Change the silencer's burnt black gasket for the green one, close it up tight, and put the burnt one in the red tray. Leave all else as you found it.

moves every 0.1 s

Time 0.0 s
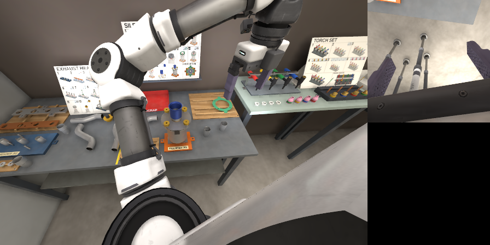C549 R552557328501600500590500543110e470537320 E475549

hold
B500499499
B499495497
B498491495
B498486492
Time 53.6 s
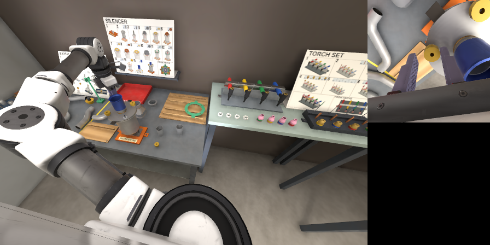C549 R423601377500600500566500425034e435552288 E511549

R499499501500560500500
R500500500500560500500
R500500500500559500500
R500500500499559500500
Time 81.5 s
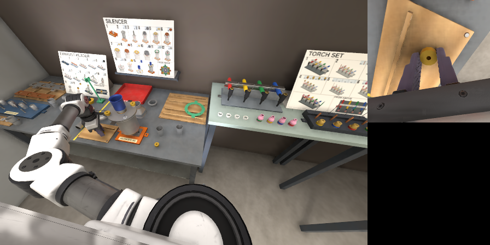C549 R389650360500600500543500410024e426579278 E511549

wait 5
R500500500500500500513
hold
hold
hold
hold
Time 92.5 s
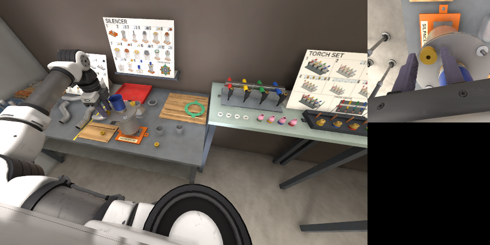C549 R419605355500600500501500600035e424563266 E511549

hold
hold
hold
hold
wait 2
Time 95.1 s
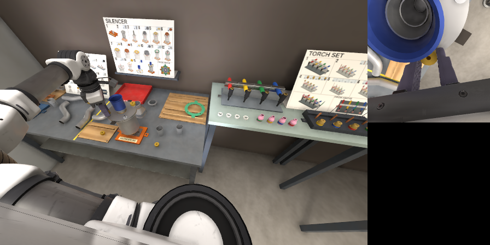C549 R419604355500600500549500413024e428548265 E511549

R501500500500453500500
R501500500500465500510
R501501500500481500500
hold
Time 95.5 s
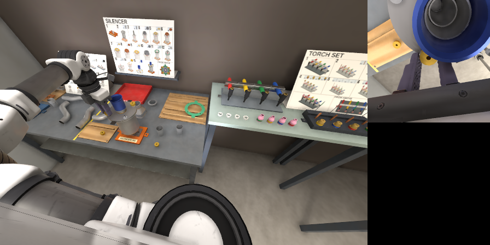C549 R419604355500600500591500459024e428548265 E511549

hold
R499499500500502500500
R498495500500512500500
R498491499500525500500
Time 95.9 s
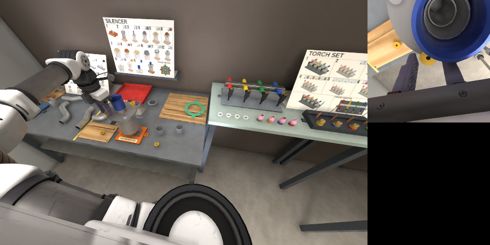C549 R419604355500600500588500453034e428548265 E511549

R497491498500541500500
R496494497500552500500
R497498499500558500500
R499500500500559500500
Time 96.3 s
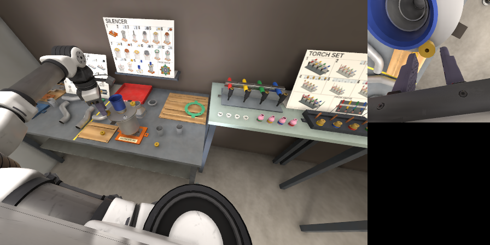C549 R418601354500600500538500407034e427550264 E511549

R501500500500559500500
R500500500500559500500
R500500500500559500500
R500500500499559500500
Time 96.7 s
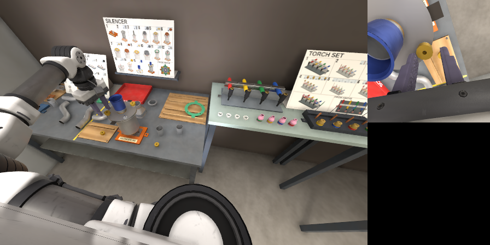C549 R418601354500600500454500411034e426554265 E511549

R501500500499560500500
R500500501500560500500
R500500500500559499500
R500500500500559499500
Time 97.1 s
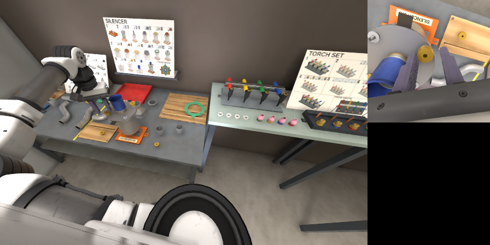C549 R418601354500600500402500478034e425558265 E511549

R500500500500559500500
R500500500500559500500
R500500500500559500500
R500500500500559500500e500498500
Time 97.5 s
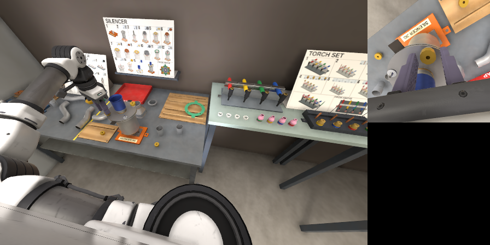C549 R418601354500600500414500551034e424561266 E511549

R502502501499559500500
R503504502499557500500
R503508503500547500500
R503509502500534500465
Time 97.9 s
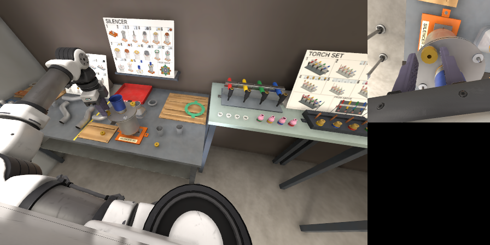C549 R419603355500600500487500599034e424562266 E511549

R502506501500519500500
hold
R500500500
hold
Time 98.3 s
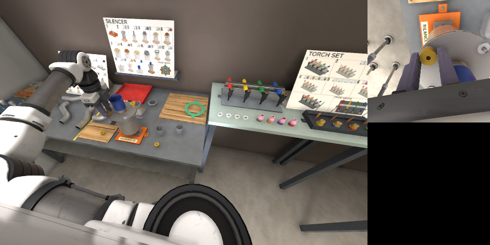C549 R419605355500600500504500600025e424563266 E511549

hold
hold
hold
R500500500500488500500
R500500500500474500500
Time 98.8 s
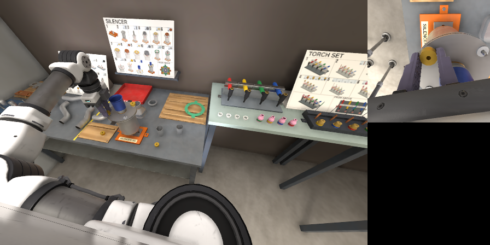C549 R419605355500600500497500600024e424563266 E511549

R500500500500459500500
R500500500500448500500
R500500500500442500500
R500500500500441500500
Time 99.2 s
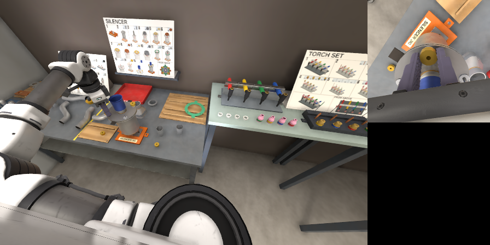C549 R419605355500600500426500567024e424561266 E511549

R500500500500441500500
R500500499500441501500
R500500499500440501500
R500500499500440501500
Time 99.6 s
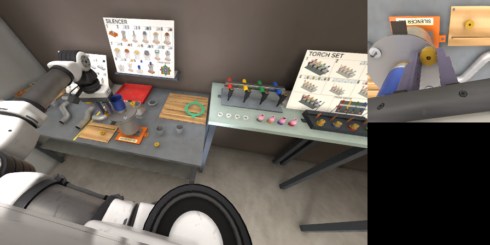C549 R419605355500600500401500486024e425558266 E511549

R500500499500441501500
R501500499500441501500
R501500499500441501500
R501500499500441501500
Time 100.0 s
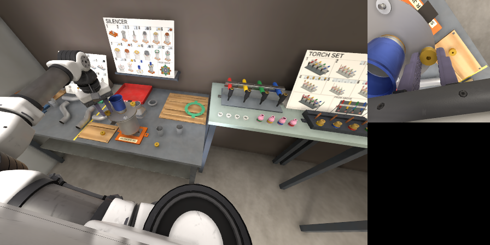C549 R419605355500600501446500416024e426554265 E511549

R501500499499441500500
R501500499499441500500
R501500499500441500500
R501500500500441500500e501499501
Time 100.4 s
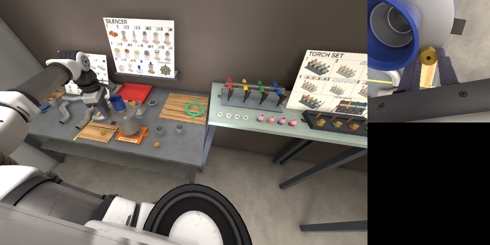C549 R419605355500600500529500404024e428549265 E511549

R501500500500441500500
R501500500500443500500
R501500500500452500500
R501500500500465500510
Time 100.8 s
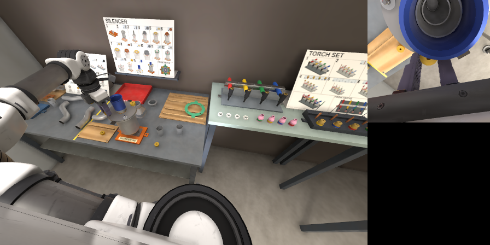C549 R419604355500600500583500445024e429546265 E511549

R501500500500481500500
hold
hold
R499500500500502500500
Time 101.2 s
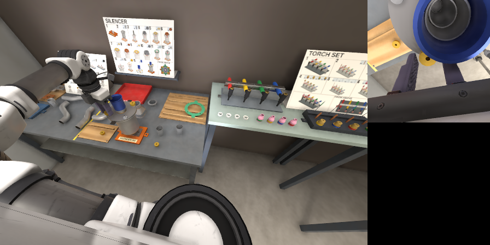C549 R419604355500600500591500459034e429545265 E511549

R498496499500512500500
R497491499500525500500
R497491498500541500500
R497494498500553500500
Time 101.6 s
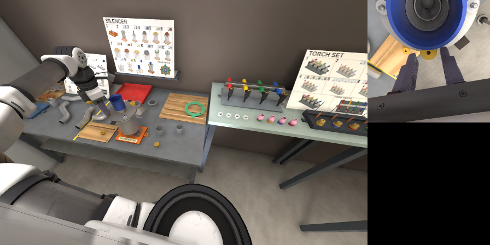C549 R418601355500600500565500424034e429546265 E511549

R498498498500558500500
R499500500500559500500
R500500500499559500500
R500500500500559500500
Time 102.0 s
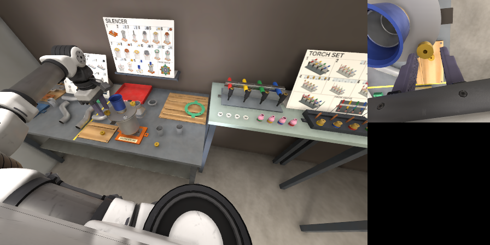C549 R418601354500600500485500401034e427551265 E511549

R500500500500559500500
R500500500500559500500
R500500501500559500500
R500500500500560500500
